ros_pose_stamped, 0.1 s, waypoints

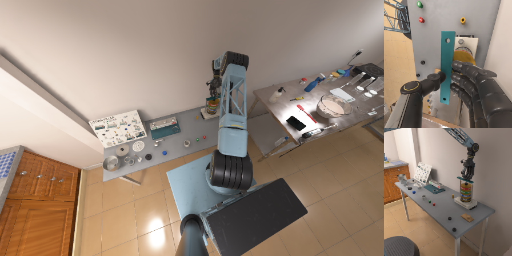R 767 -398 304, -27 3 -96, 96 -6 -27, 10, tips 0 -17 174, 30 16 178, 0 16 178, -30 16 178. Camera 4 176 1201, 48 -20 -85, -39 -92 0
pose: {position: {x: 0.7671, y: -0.3977, z: 0.3038}, orientation: {x: -0.724, y: -0.676, z: 0.089, w: 0.103}}
gripper: {position: 0.0097}
thumb: {thumb_x: 0.0000, thumb_y: -0.0167, thumb_z: 0.1744}
index: {index_x: 0.0303, index_y: 0.0164, index_z: 0.1777}
middle: {middle_x: 0.0000, middle_y: 0.0163, middle_z: 0.1780}
ring: {ring_x: -0.0303, ring_y: 0.0162, ring_z: 0.1779}

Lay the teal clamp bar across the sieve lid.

pose: {position: {x: 0.7739, y: -0.3980, z: 0.3025}, orientation: {x: -0.724, y: -0.676, z: 0.088, w: 0.103}}
gripper: {position: 0.0000}
thumb: {thumb_x: 0.0000, thumb_y: -0.0047, thumb_z: 0.1694}
index: {index_x: 0.0303, index_y: 0.0124, index_z: 0.1767}
middle: {middle_x: 0.0000, middle_y: 0.0105, middle_z: 0.1764}
ring: {ring_x: -0.0303, ring_y: 0.0122, ring_z: 0.1769}
